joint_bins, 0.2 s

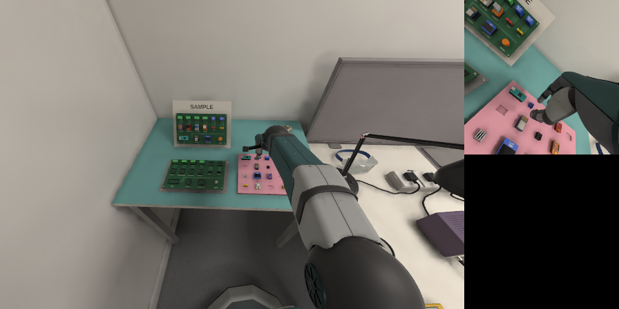R joints -84 39 74 30 3, 112 697 69, -3 0 -100, 14 99 0, 10, tips 15 29 125, 15 65 126, 6 43 74. Torso joints 477. Base. Head 83 49. Camera -51 250 605, 7 65 -76, 99 -11 0

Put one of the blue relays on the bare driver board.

135 135 117 132 119 34 128 127 128 128 129 128 128 128 128 128 128 128 128 128 128
